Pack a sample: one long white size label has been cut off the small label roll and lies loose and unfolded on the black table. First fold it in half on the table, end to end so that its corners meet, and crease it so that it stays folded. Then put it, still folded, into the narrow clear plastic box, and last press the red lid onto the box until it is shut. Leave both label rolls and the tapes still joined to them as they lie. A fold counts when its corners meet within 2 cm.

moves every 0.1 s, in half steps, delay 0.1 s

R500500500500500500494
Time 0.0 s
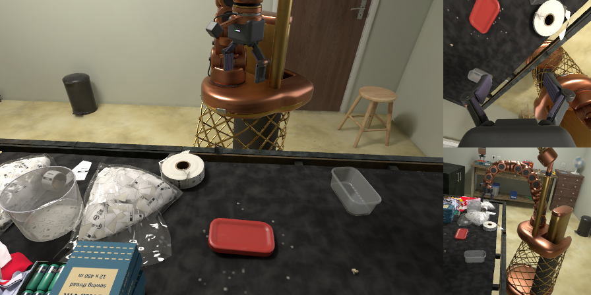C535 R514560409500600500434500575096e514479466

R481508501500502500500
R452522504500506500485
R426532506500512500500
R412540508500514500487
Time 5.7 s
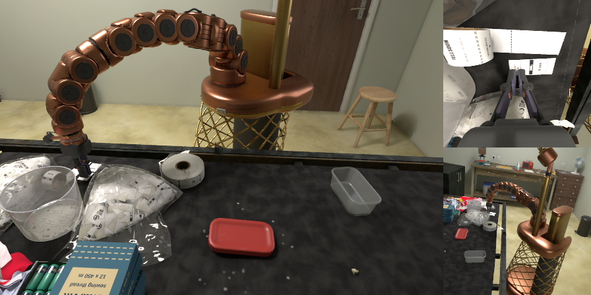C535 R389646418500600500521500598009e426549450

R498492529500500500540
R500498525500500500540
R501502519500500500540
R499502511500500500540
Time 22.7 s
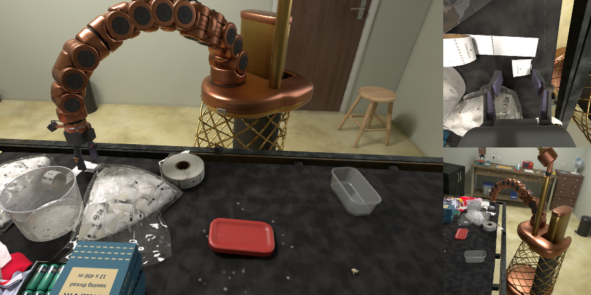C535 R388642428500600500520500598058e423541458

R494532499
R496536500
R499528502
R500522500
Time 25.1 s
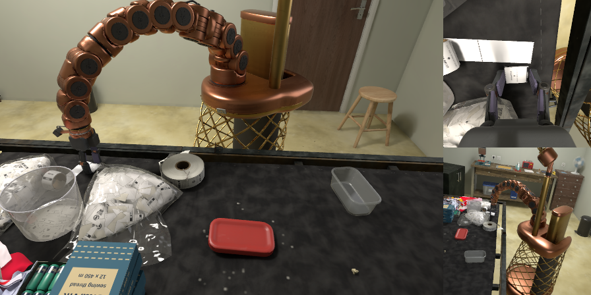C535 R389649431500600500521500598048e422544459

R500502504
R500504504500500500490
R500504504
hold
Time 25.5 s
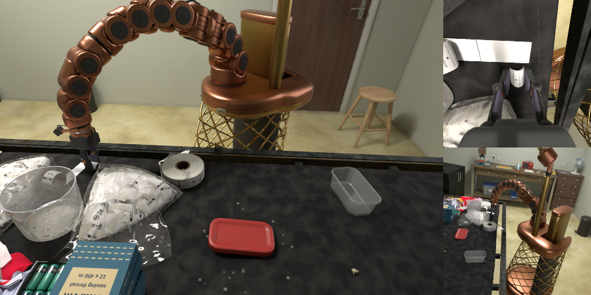C535 R389648432500600500521500598026e422544460

hold
hold
R500500500
R500492500
R499476502
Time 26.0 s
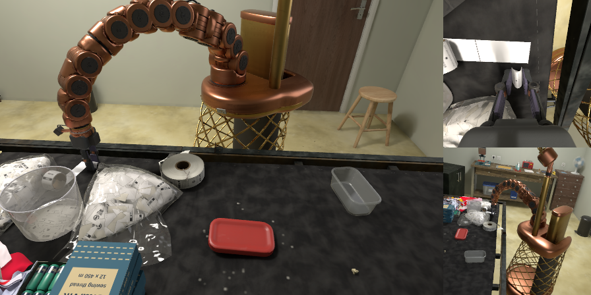C535 R389648432500600500520500598021e422544460

R500462500
R500454500
R500452500
R502456501
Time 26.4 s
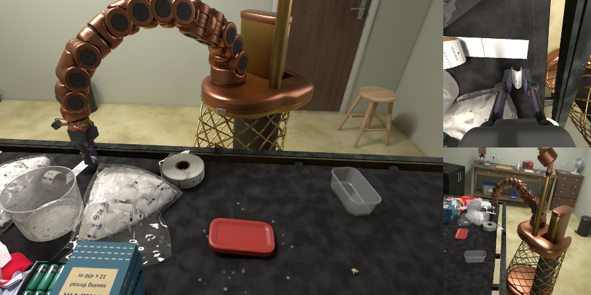C535 R389643432500600500521500598020e423538462

R502466501
R500482500
R498494499
hold
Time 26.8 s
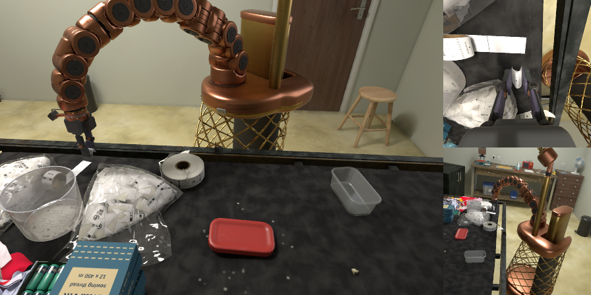C535 R389634433500600500521500598020e424533463

hold
R515472497500498500500
R535444494
R553426490500496500500
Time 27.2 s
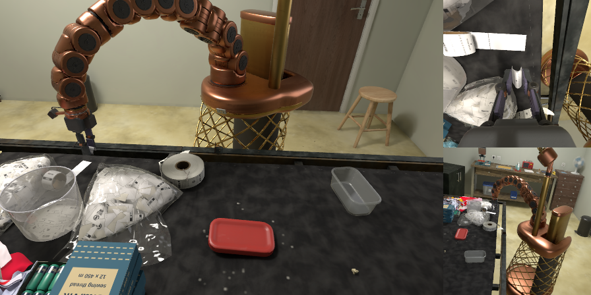C535 R391630432500600500520500598020e424531463

R565428489
R582442487500496500500
R599466485501494498500
R603484480501494498500
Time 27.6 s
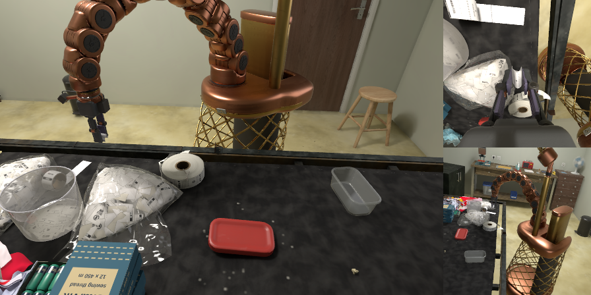C535 R404618430499600500517500598020e435517465

R609496483
R610500481501496498500
R609500483499496497500e561482487
R607500482499496497500e561486487
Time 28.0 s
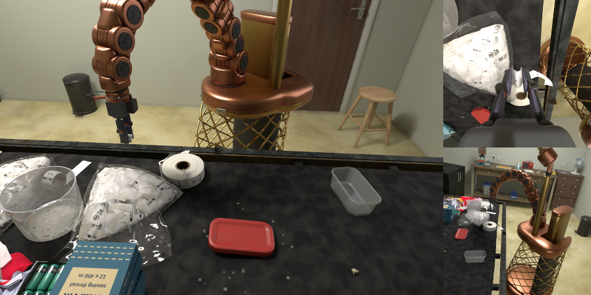C535 R429615425498600500513500599020e450510461

R610502484502496496500
R608500480501496498500
R608500480499496497500
R609502483499494497500
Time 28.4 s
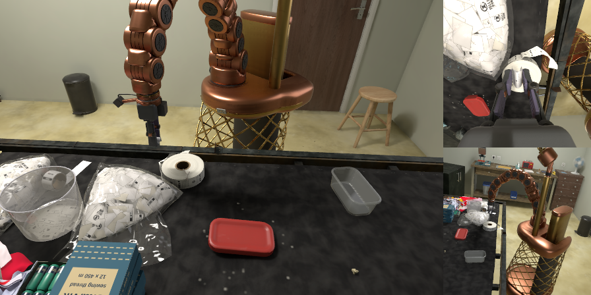C535 R449615421499600500511500599020e466507457

R610502481
R610500481501496498500
R610500481501496498500
R610500481499496497500
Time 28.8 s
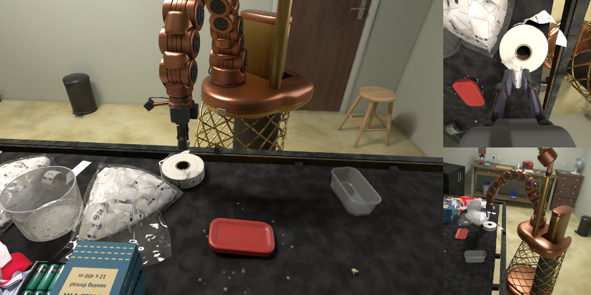C535 R475615417499600500507500600020e483505453

R610502481499496497500
R609502483499494497500
R610500481
R610500481501496498500
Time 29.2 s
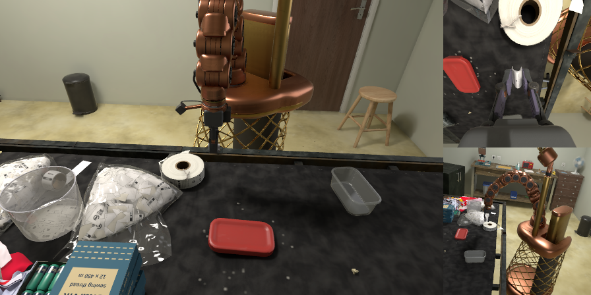C535 R498616413499600500503500600020e501505450

R610500481501496498500
R610500481499496497500
R610500481499494497500
R610502481
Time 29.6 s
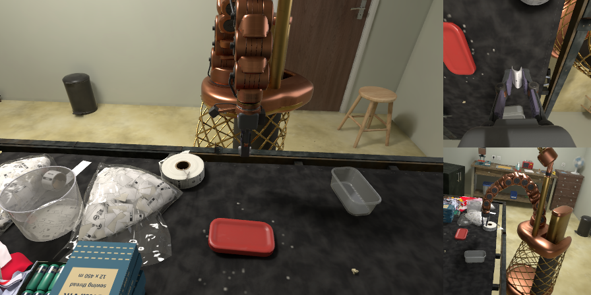C535 R518615409499600500501500600020e520506448

R609504483501496498500e568514491
R610502481501496498500
R610500481499496497500
R610502484499494497500
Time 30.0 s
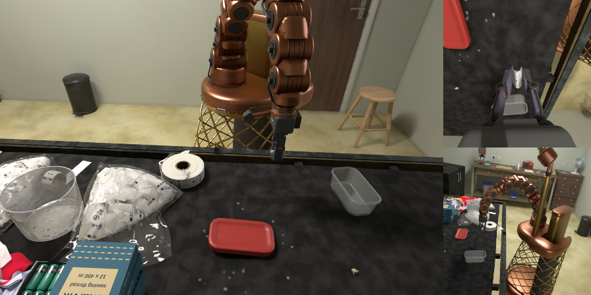C535 R544615404499600500497500600020e536509446

R611502482
R610506481501496498500
R609508483501496498500
R607514482499494497500
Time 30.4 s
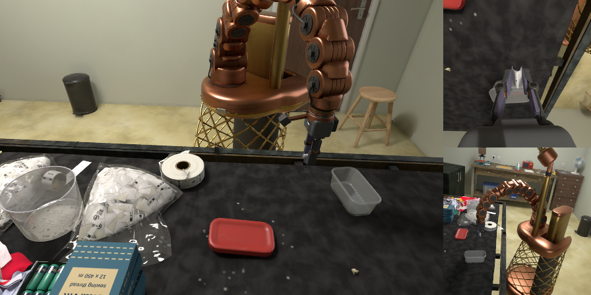C535 R567616401499600501493499600020e551515445

R607518482
R607522482499496497500
R603526485501496498500
R585520489499496497500
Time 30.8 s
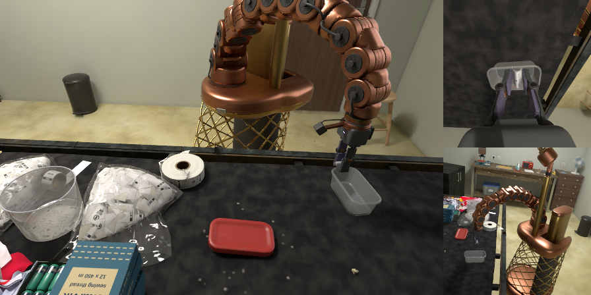C535 R590620396499600501490499600020e563525441

R562516490
R535510494499498497500
hold
R503498499
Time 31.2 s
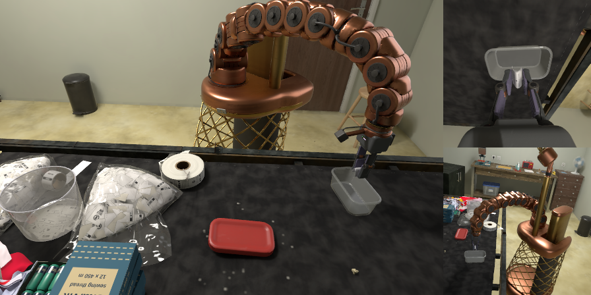C535 R601623395500600500488500599020e569534438

hold
R500500500
hold
R500504500
R503528504
R503554506
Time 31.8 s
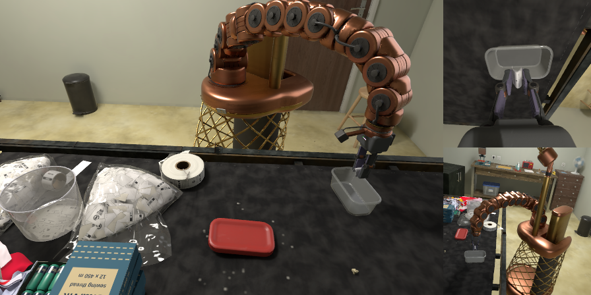C535 R601623395500600500488500599020e569534437

R505570507
R503574506
R503568504
R500558500
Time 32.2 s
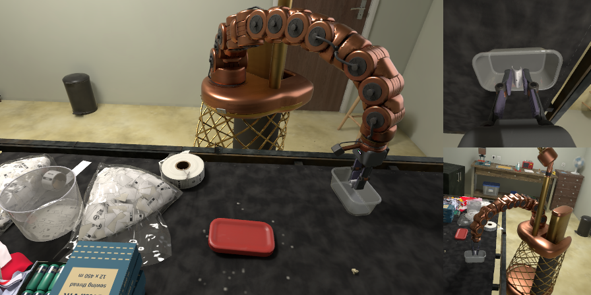C535 R602637396500600501488499599020e571543436

R499544502
R499532502500500500528
R499514502
hold
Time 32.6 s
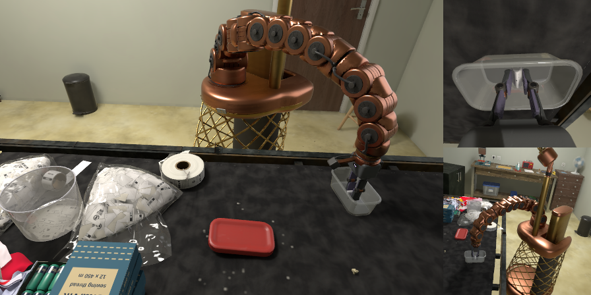C535 R602647396500600500488500599020e571551434

hold
R500500500
hold
hold
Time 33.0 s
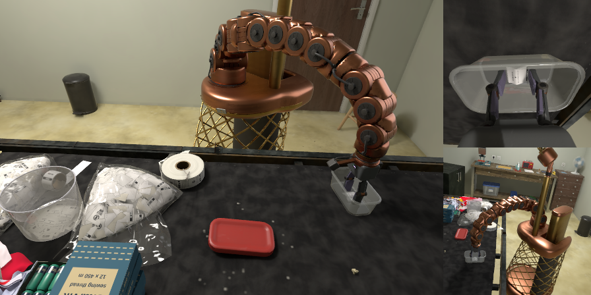C535 R602647396500600500488500599048e571551434

hold
hold
hold
hold
R500466500
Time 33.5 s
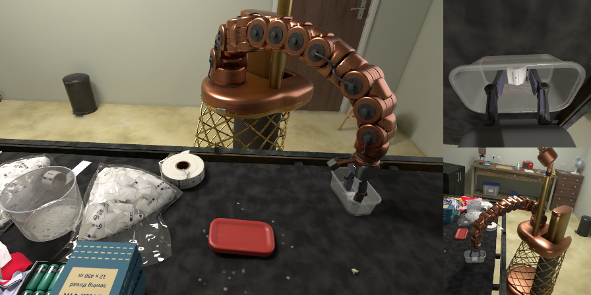C535 R602647396500600500488500599048e571551434

R498432499
R494416499
R488422493500496500497
R469440481500484500500
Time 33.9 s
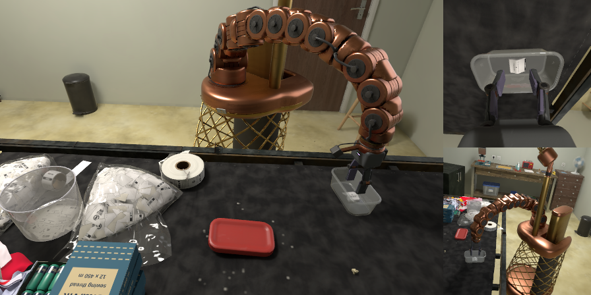C535 R602636396500600500488500599048e570542436

R450466471501470503497
R437484464503462504500
R436486463503462504500
R433490460501462503500
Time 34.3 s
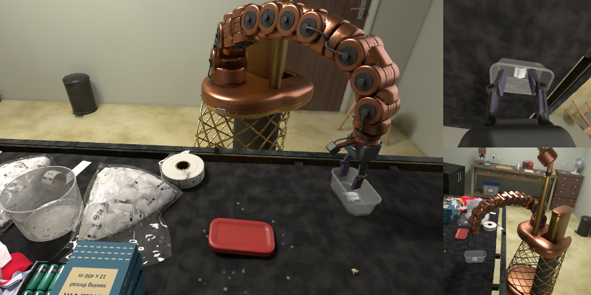C535 R593627390499600500470500595044e563537434

R433492460502462501496
R432496462502462501500
R431500463501464503497
R431502463501464503500e459508476
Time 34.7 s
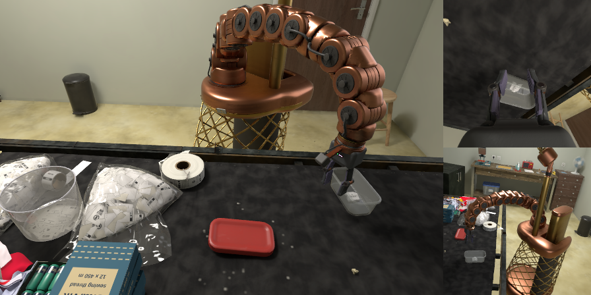C535 R576625381498600501441498581039e553537429

R432500462502462501500
R435498461502462501500
R433498460501462503495
R432502462501462503500
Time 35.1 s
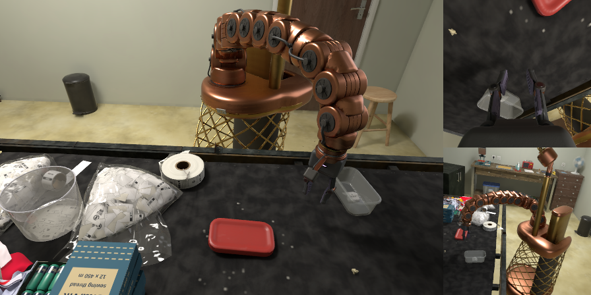C535 R562625372497600501421497561037e543540423

R432504462501462503496
R433502460499462502500
R434504463502462501500
R434510463502462501500
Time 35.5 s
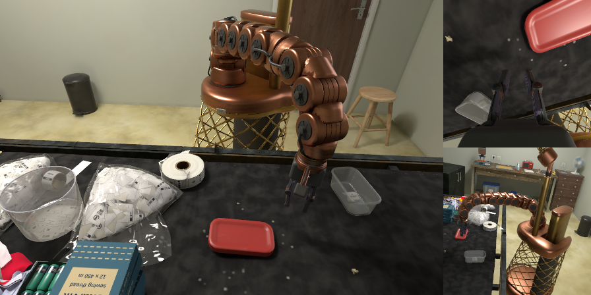C535 R547626364495600500407495536030e532546418

R436520463502464501497
R444520468502468501500e474536481
R455522474500472500500e482522483
R474510484499482502500e493512492
